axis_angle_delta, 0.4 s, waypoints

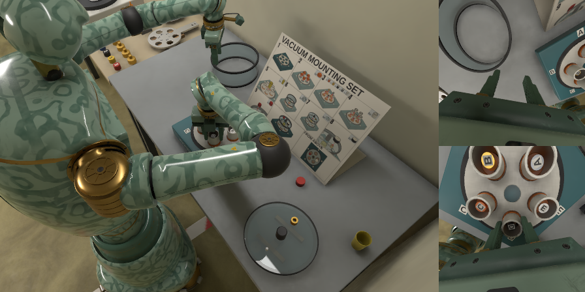R 397 -76 86, 1 0 -100, 77 -63 1, 38. L 579 170 166, 1 0 -100, -69 -72 -1, 50. Base. Camera 122 -597 842, 29 51 -81, 83 -56 -6

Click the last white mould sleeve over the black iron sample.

right position: -0.1 -0.1 -1.4; rotation: -0.22 0.90 -0.38 0.4; gripper: 2.7
left position: 0.1 0.0 0.0
base: 0.0 0.0 0.0
